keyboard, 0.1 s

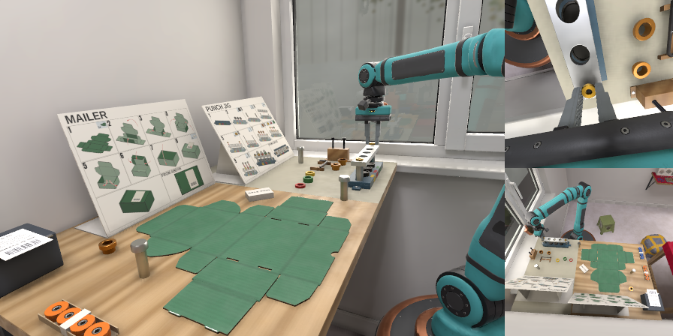R 411 229 1083, 0 100 0, -86 0 50, 20. Camera 331, -2 27 96, 100 7 0

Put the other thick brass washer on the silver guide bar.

> f2 x20
